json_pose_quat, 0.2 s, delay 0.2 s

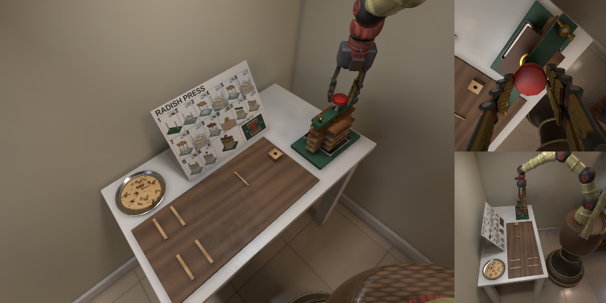R 699 0 241, 0 1 -100, -22 -98 -1, 48. Camera 47 335 801, 62 6 -78, -1 -100 -8
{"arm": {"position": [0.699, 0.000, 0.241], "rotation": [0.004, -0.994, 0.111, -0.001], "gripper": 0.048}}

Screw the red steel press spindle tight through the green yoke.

{"arm": {"position": [0.699, 0.000, 0.240], "rotation": [0.003, -0.970, 0.244, -0.001], "gripper": 0.043}}
